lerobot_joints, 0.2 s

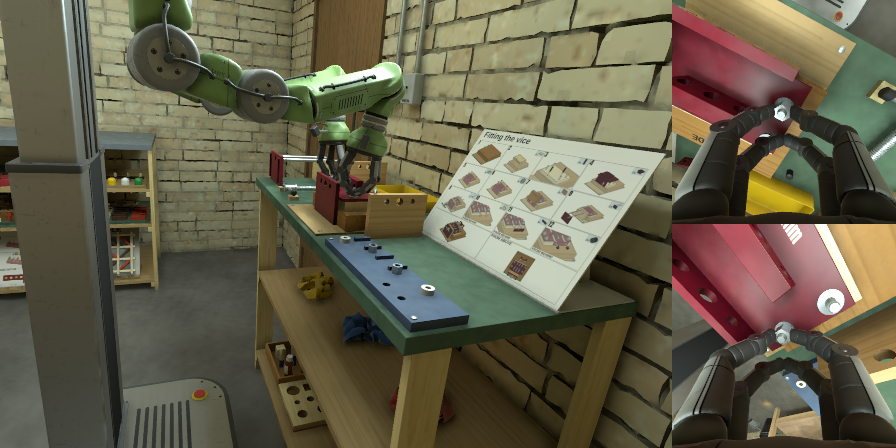R joints -10 -1 64 43 118 157 161, 493 -99 950, -19 5 -98, 79 -58 -19, 11, tips 18 -15 147, 18 13 145, -18 5 143, -18 -6 143. L joints -10 -11 69 49 55 -130 -6, 518 87 948, 4 -15 -99, -41 90 -15, 11, tips 18 11 145, 18 -16 148, -18 -5 143, -18 6 143. Torso joints 776. Base. Camera 92 -975 1153, 37 88 -29, 93 -36 8
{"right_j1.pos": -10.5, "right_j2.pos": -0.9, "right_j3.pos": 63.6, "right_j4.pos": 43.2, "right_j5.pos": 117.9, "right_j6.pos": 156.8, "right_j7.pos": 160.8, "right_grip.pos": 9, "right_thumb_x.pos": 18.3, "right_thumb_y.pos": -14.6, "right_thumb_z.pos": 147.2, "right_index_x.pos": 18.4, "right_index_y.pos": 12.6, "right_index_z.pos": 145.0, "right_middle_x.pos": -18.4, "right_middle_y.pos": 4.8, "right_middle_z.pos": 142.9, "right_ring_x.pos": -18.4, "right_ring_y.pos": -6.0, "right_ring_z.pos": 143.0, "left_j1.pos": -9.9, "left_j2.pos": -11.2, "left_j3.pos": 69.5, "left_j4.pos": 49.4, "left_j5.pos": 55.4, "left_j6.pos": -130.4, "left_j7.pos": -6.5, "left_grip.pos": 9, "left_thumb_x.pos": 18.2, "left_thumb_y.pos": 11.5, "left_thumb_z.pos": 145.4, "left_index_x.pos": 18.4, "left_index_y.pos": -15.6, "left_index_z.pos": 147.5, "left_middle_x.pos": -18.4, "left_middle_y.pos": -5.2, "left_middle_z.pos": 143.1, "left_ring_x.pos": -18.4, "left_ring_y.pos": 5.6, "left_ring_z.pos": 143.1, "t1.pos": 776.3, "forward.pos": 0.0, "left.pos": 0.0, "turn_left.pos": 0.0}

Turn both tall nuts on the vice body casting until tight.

{"right_j1.pos": -10.4, "right_j2.pos": -2.1, "right_j3.pos": 63.3, "right_j4.pos": 45.4, "right_j5.pos": 118.5, "right_j6.pos": 157.2, "right_j7.pos": 171.6, "right_grip.pos": 0, "right_thumb_x.pos": 18.3, "right_thumb_y.pos": 4.0, "right_thumb_z.pos": 138.8, "right_index_x.pos": 18.4, "right_index_y.pos": -5.9, "right_index_z.pos": 138.0, "right_middle_x.pos": -18.4, "right_middle_y.pos": -7.7, "right_middle_z.pos": 136.9, "right_ring_x.pos": -18.4, "right_ring_y.pos": 6.5, "right_ring_z.pos": 137.0, "left_j1.pos": -10.3, "left_j2.pos": -10.9, "left_j3.pos": 67.4, "left_j4.pos": 52.0, "left_j5.pos": 55.5, "left_j6.pos": -130.1, "left_j7.pos": -17.5, "left_grip.pos": 0, "left_thumb_x.pos": 18.2, "left_thumb_y.pos": -1.8, "left_thumb_z.pos": 140.1, "left_index_x.pos": 18.4, "left_index_y.pos": 9.4, "left_index_z.pos": 135.1, "left_middle_x.pos": -18.4, "left_middle_y.pos": 7.3, "left_middle_z.pos": 137.1, "left_ring_x.pos": -18.4, "left_ring_y.pos": -6.9, "left_ring_z.pos": 136.6, "t1.pos": 777.9, "forward.pos": -0.2, "left.pos": -0.2, "turn_left.pos": 0.0}
